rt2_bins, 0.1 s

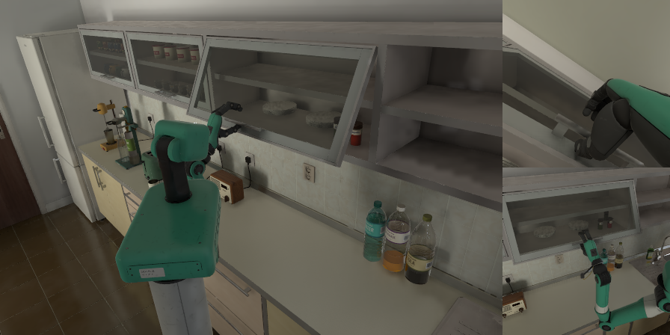R 586 -142 728, 64 -77 -3, 1 -2 100, 52, tips 22 22 154, 30 94 155, 6 94 154. Camera -739 -195 1163, 90 1 -45, -3 -100 -7

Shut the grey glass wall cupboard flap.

0 139 115 120 120 120 128 135 128 128 128 128 128 128 128 128 128
